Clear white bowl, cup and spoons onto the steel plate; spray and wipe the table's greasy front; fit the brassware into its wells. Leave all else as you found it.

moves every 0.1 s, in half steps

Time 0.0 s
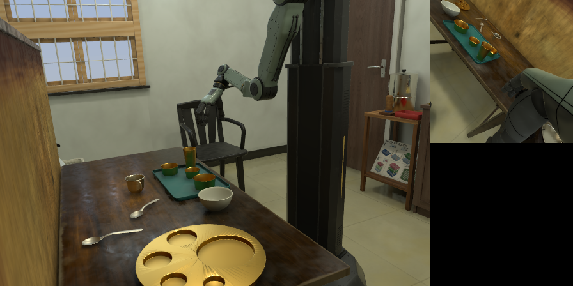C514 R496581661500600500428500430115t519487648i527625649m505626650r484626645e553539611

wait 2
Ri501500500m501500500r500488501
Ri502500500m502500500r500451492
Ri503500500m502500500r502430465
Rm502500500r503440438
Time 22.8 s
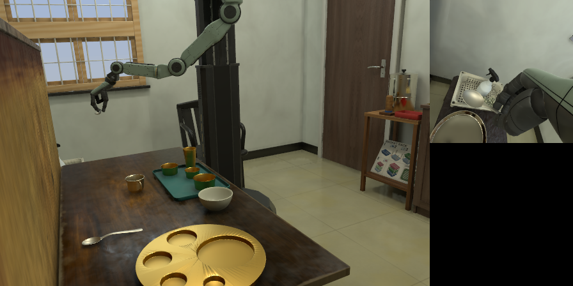C514 R332569726501600499400501501006t519544648i531568650m508570649r487550572e448515730

hold
R500500498
hold
R500502500
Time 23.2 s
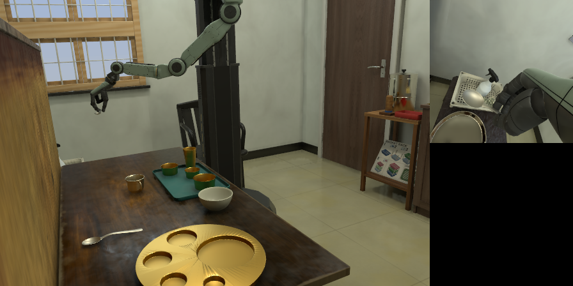C514 R332569726500600499400500501006t519544648i531568650m508570649r487550572e448515730

R502506500e501510498
R502514500e501518498
R500522500e500524498
R498528500e500530498
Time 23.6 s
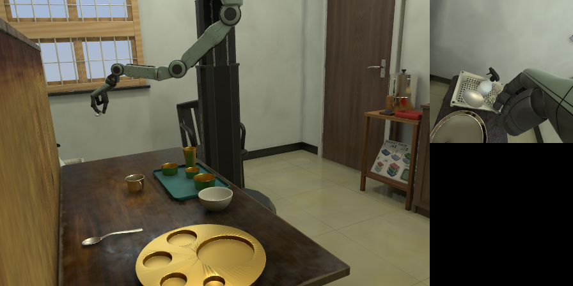C514 R332572726500600499400500501006t519544648i531568650m508570649r487550572e448518730

R500536500e500536498
R500542500e502540500
R500548500e502542500
R500550500e502544500
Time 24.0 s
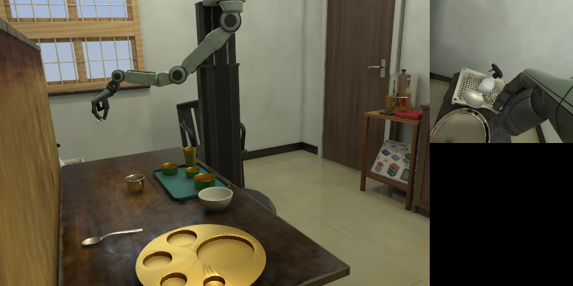C514 R332582726500600499400500501006t519544648i531568650m508570649r487550572e448527730

R500546500e502544500
R502544500e502544500
R502542500e502542500
R500540500e502542500
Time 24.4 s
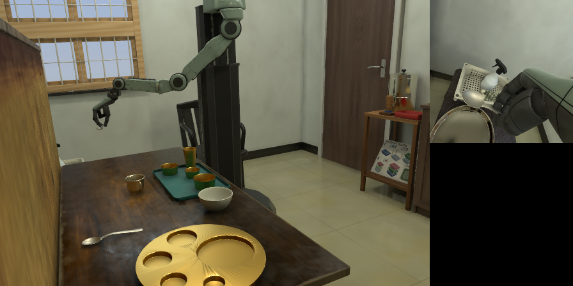C514 R332592726500600499400500501006t519544648i531568650m508570649r487550572e448536730

R500540500e500542500
R500542500e502542500
R500540500e502542500
R500540500e502542500
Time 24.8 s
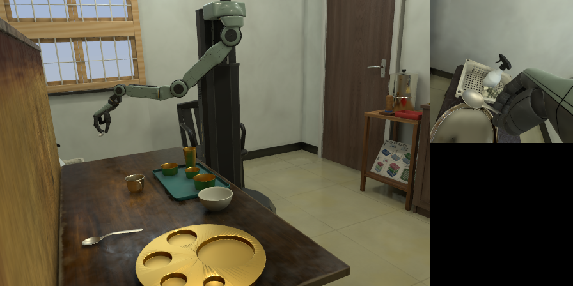C514 R332602726500600499400500501006t519544648i531568650m508570649r487550572e448546730

R500542500e502542500
R500542500e502542500
R500542500e502542500
R500538502e502542500
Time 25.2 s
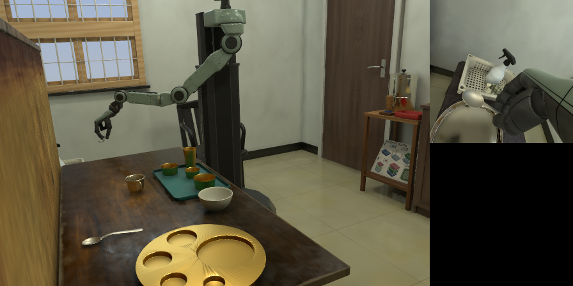C514 R332611726500600499400500501006t519544648i531568650m508570649r487550572e448555730

R500540502e502542500
R500540500e502542500
R500542500e501542498
R500542500e501542498
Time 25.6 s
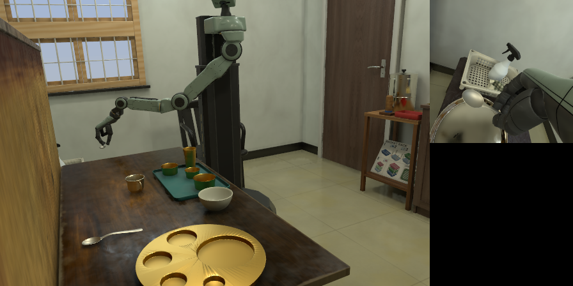C514 R332620726500600499400500501006t519544648i531568650m508570649r487550572e448565730

R502542500e502542500
R502540500e502542500
R500540500e500542498
R500542500e500542498
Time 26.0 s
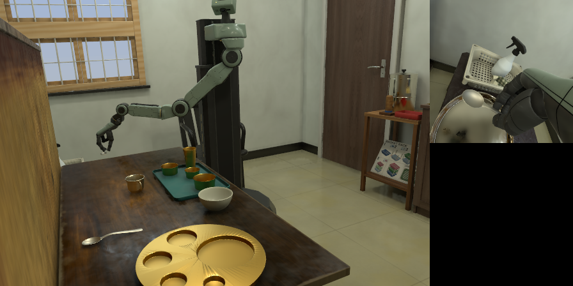C514 R332630726500600499400500501006t519544648i531568650m508570649r487550572e448574730

R500540500e500542500
R500540500e502542500
R500540500e502542500
R500542500e502542500
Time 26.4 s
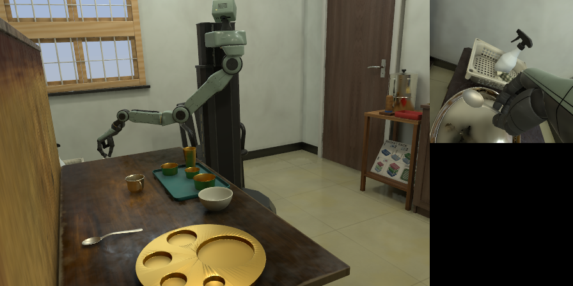C514 R332639726500600499400500501006t519544648i531568650m508570649r487550572e448583730

R500542500e502542500
R500538500e502542500
R500532500e500542500
R500526500e500538500
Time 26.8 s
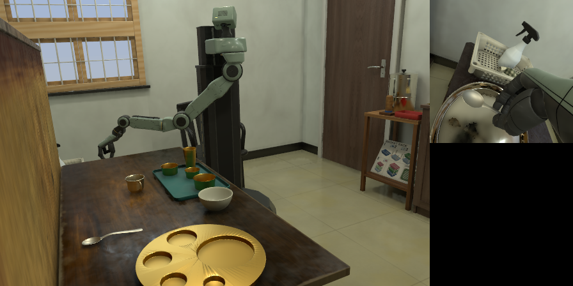C514 R332648726500600499400500501006t519544648i531568650m508570649r487550572e448593730

R500518500e500524500
R500510500e502512500
hold
hold
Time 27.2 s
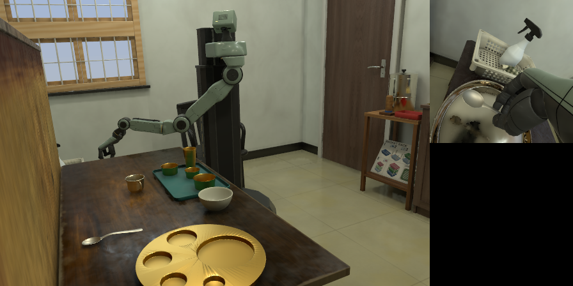C514 R332650726500600499400500501006t519544648i531568650m508570649r487550572e448596730

R500512500
R500526500502502500500
R500538500
R500546498
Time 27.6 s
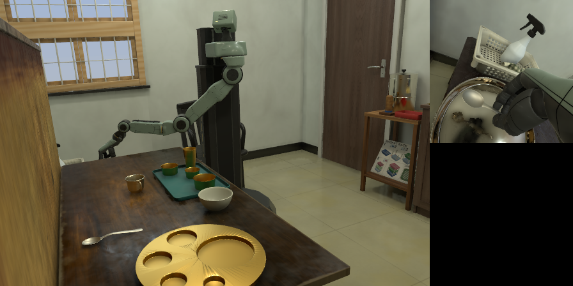C514 R332655726500600500400500501006t519544648i531568650m508570649r487550572e448596730

R502548500
R502542500500500502500
R500534500
R500526500
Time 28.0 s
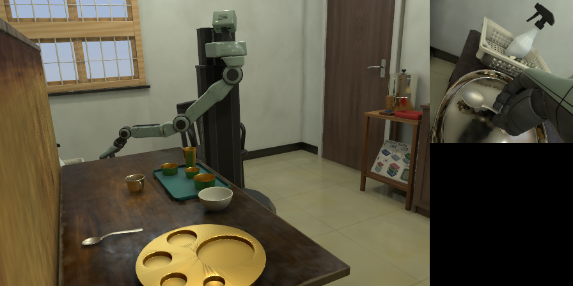C514 R332665726500600500400500501006t519544648i531568650m508570649r487550572e448596729

R500518500
R500516500
R500510500
hold
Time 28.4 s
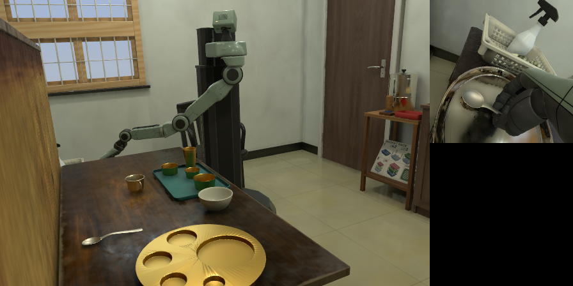C514 R332668726500600500400500501006t519544648i531568650m508570649r487550572e447595729

hold
Rt501503499i500499500m500499500
Rt500501500i500501500m500499500
Rt500499500m500501500
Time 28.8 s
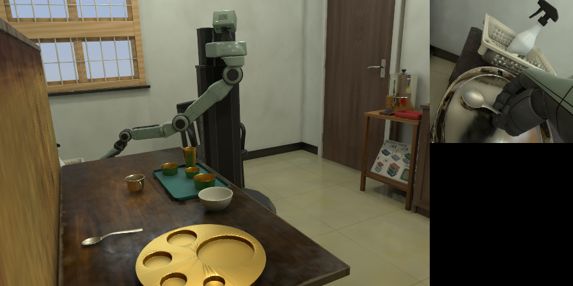C514 R332668726500600500400500501007t519544648i531569650m508570650r487550572e447595729

Ri500501500
Rt500498500i500501500m500502500
Rt500498500
Rt500493500i500506500m500505500
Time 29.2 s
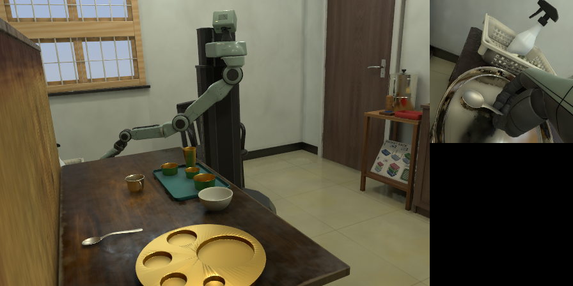C514 R332668726499600500400499501009t519543648i531570650m508573650r487550572e447595729

Rt500489501i500510500m500506500r500499504
Rt500488501i500511500r500499506
Rt500490501i500507500m500502500r500499506
Ri500500501r500499504
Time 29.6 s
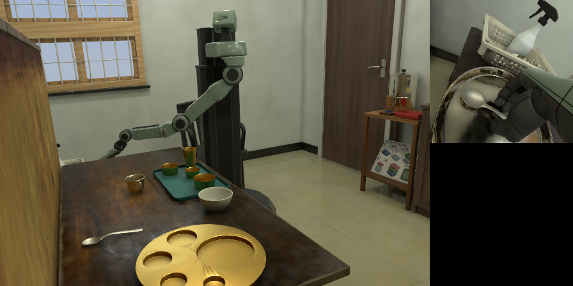C514 R332668726499600500400499501027t519533648i531581650m508578650r487549578e447595729

Ri500497500
R502496501
R502482501t501504500m500499500
R500460500t501510498i500498499m500497499r500501498
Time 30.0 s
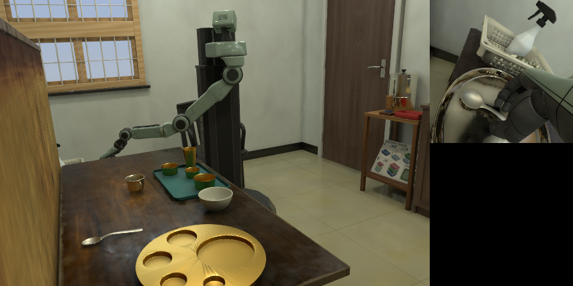C514 R332665726499600500400499501026t519532649i531578650m508577650r487548579e448596730

R500438500t501515497i499496499m500495498r500500496
R500424500t500499500i500501500m500501500r500500501
R500418500t499495501i500502501m500503501
R500410500
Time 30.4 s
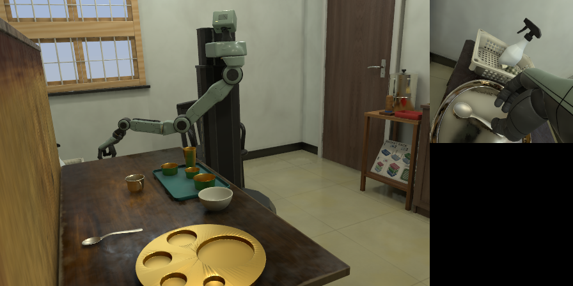C514 R332648726499600500400499502023t519536648i530578650m508577649r487548579e449597729

R500402500t500498501
R500398500
R500396500
R500396500
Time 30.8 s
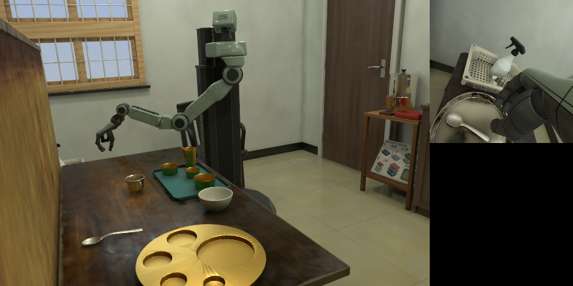C514 R332625726499600500400499502024t519535649i530578650m508578650r487548579e446594729

R500396500
R498402500
R498414500
R500432500
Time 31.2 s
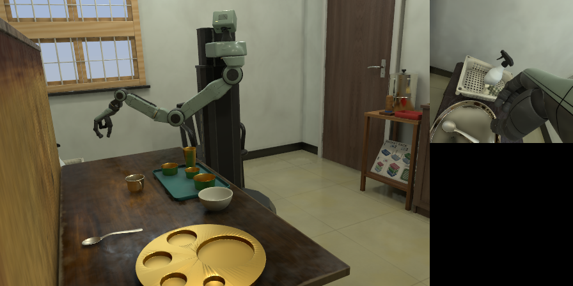C514 R332605726499600500400499502024t519535649i530578650m508578650r487548579e441587730

R500452500
R500472500
hold
hold
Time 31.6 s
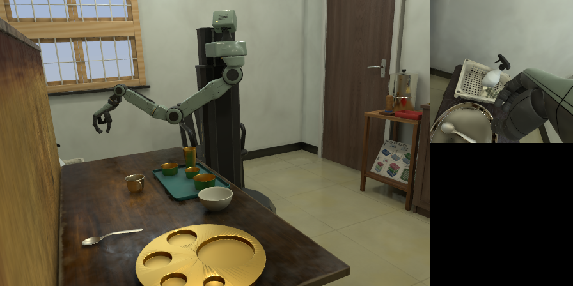C514 R332600726499600500400499502024t519535649i530578650m508578650r487548579e438583730

hold
hold
B501500499
B506500496
B513500492
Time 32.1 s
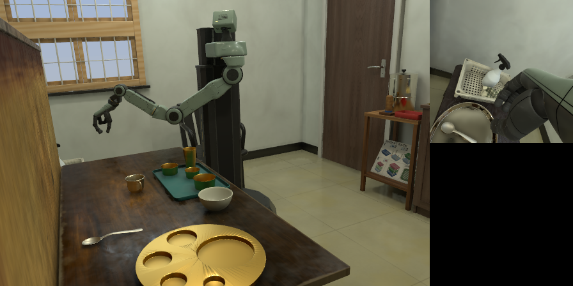C514 R332600726500600500400500502024t519535649i530578650m508578650r487548579e439583729

R501498498 B520500488
B527500484
B533499480
B538499477
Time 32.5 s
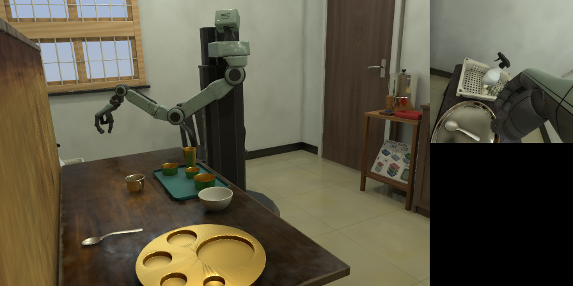C514 R336600724500600500400500507024t519535649i530578650m508578650r487548579e442583722

B544499476
R500500500 B549499473
B553499469
B556498466
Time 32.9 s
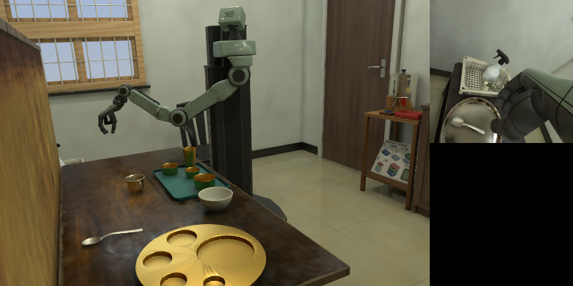C514 R342600719500600500401500515024t519535649i530578650m508578650r487548579e448583709

B559498464
B560498466
B562498465
B563498463
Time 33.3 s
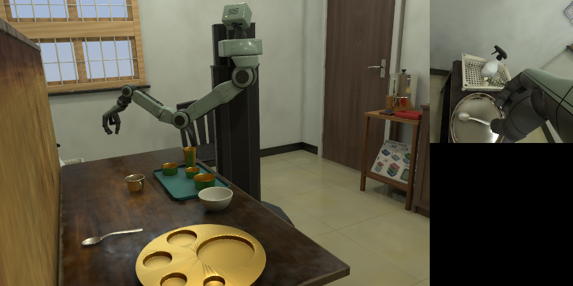C514 R350600714500600500403500526024t519535649i530578650m508578650r487548579e454583692

B563498464
B561498465
B559498465
B557498467
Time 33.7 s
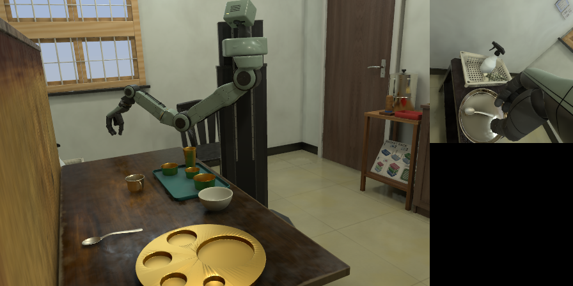C514 R357600707500600501407499537024t519535649i530578650m508578650r487548579e458583673

B554498469
B550498471
B546499474
B541499478
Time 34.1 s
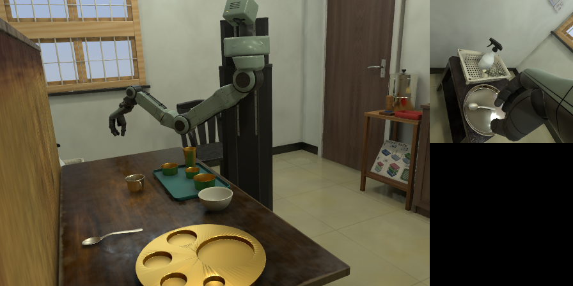C514 R362600701500600501411500545024t519535649i530578650m508578650r487548579e460583658

B535499480
B528499483
R500500500 B522499488
B516499492
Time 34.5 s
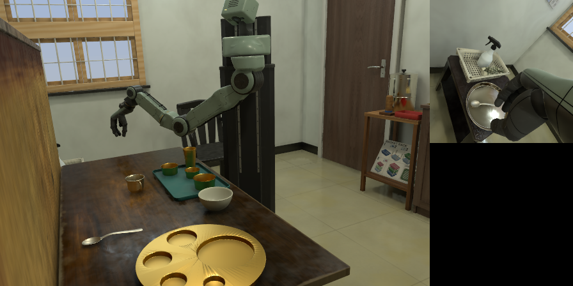C514 R365600697500600501413499550024t519535649i530578650m508578650r487548579e460583649

B509499496
hold
hold
hold
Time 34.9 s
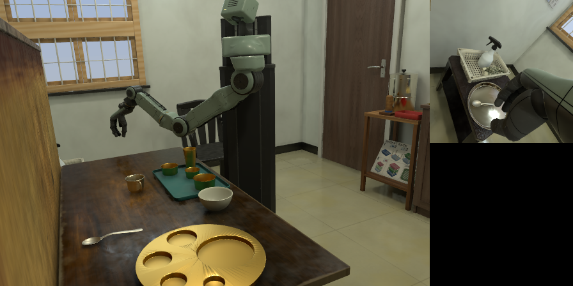C514 R365600696500600501414500550024t519535649i530578650m508578650r487548579e460583647

hold
hold
R500484500 B500500500
R500466500
